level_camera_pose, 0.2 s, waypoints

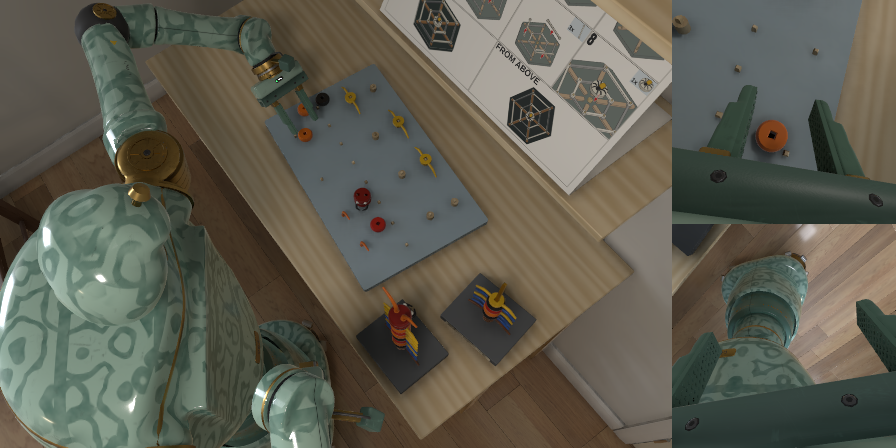R -126 894 71, 0 100 0, 10 0 -99, 110. L -197 1096 707, 43 69 -58, -81 0 -59, 43. Base. Camera 1187, -10 92 39, 99 11 0
R469723268500600500510500401110 L451774427543569442419500441043 B500500500

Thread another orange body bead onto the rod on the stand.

L449777429542570442419500441043
